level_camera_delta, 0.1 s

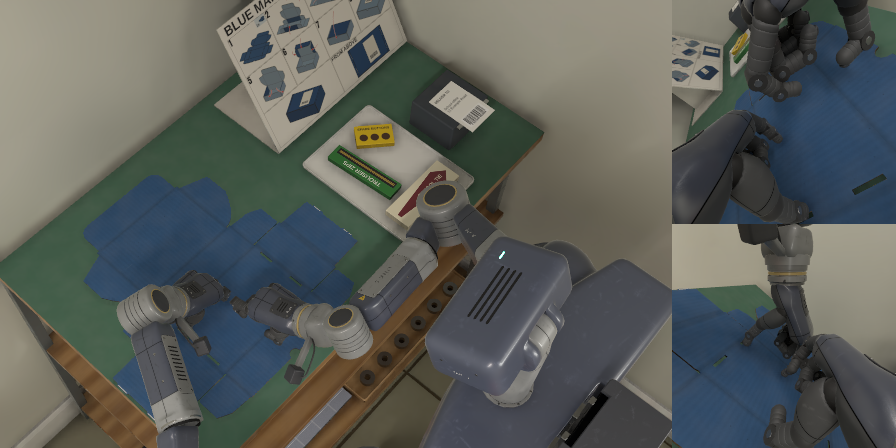R -119 1550 731, -32 93 19, -79 -37 48, 25, tips 17 19 106, 16 75 108, 6 44 74, -10 40 66, -21 39 59. L -212 1589 770, -6 99 9, -66 3 -75, 54, tips 13 0 124, 13 -94 125, 6 -44 64, -10 -42 58, -21 -41 52. Base. Camera 1604, 2 85 52, 100 -2 0

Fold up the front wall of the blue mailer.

R503501497499500498501t500500500i500500500r500500500l500500500 L500515498497500501485t502494501i502505501m500500502r500499500l500500501 B500500500
